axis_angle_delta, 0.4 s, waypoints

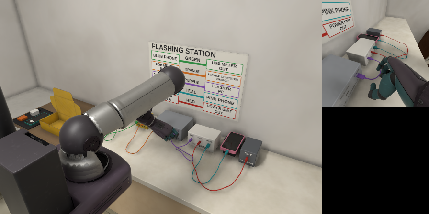R 614 65 1006, 53 4 -85, 2 -100 -3, 25, tips 16 20 109, 16 76 110, 6 43 74, -10 40 66, -21 39 60. Base. Camera -258 -480 1723, 73 50 -47, 56 -83 -2

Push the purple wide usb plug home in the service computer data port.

position: -8.2 -0.2 5.9; rotation: -0.25 -0.97 -0.05 5.6; gripper: 3.7; thumb: -0.1 -0.9 0.4; index: -0.1 0.6 0.4; middle: 0.0 0.0 -0.1; ring: 0.0 0.0 -0.1; little: 0.0 0.0 0.0
base: 0.0 0.0 0.0
